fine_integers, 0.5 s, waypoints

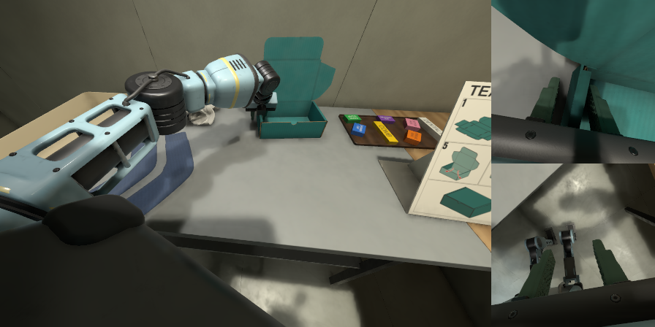R 338 -213 1049, 0 1 -100, 0 -100 -1, 50. L 777 298 821, 39 25 -89, 54 -84 0, 35. Base. Head 30 47. Camera 219 39 1189, 59 34 -73, 50 -87 0
33828,-21339,104909,-31331,-1,-41,4979,77745,29768,82098,-28126,-8171,-6857,3525,0,0,0,5184,8196

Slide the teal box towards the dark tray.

33851,-21271,104901,-31329,-2,-30,4979,76787,29188,84963,-28058,-8137,-6962,3523,34,-36,-7,5181,8196
